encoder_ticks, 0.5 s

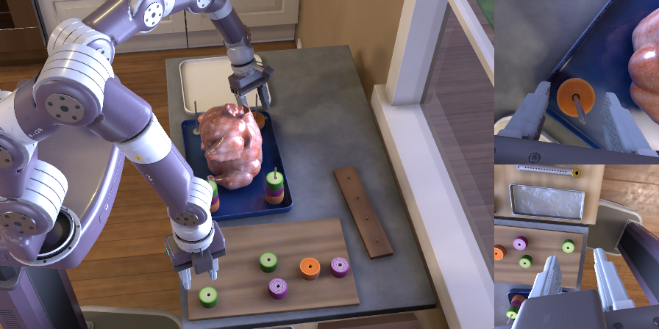R joints 3 2 36 118 0 24 60, 334 -201 1134, 0 0 -100, -89 -45 0, 40. L joints 52 81 12 61 38 37 47, 403 500 875, 26 -27 -93, -74 -67 -1, 59. Torso joints 904. Base. Camera 465 -837 2195, -4 65 -76, 100 7 0
2083,2069,2455,3393,2049,2319,2732,40,2645,2971,2180,2737,2482,2464,2577,59,904,0,0,2048

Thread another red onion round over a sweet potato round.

2082,2068,2455,3394,2049,2319,2733,40,2488,2857,2197,2826,2511,2444,2643,59,904,0,0,2048
